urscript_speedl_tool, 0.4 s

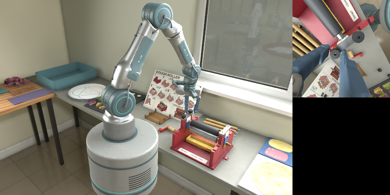R 243 649 1178, 0 100 1, -100 0 9, 34. Base. Camera 838, 0 43 90, 100 0 0

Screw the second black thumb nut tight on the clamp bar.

speedl(in_tool([0.024, -0.013, 0.001, 0.01, 0.00, -1.82]), a=5)
rq_move(159)
set_base([0.000, 0.000, 0.000])
